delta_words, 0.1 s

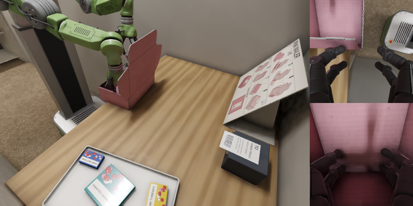R -152 500 579, 0 100 0, 89 0 -46, 77, tips 19 -46 147, 18 46 147, -18 46 147, -18 -42 147. L -133 392 802, -4 99 -16, -89 4 45, 61, tips 18 38 146, 18 -39 146, -18 -38 147, -18 38 147. Base. Camera 1318, 2 68 73, 100 -3 0

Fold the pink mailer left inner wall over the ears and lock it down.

R left 4 down 9 away 1 tipaway 0 open 3t500500500i500503500m500500501r500490501 L left 2 down 17 near 4 tipnear 5 tipleft 4t500500500i500500501m500500500r500500500 B500500500
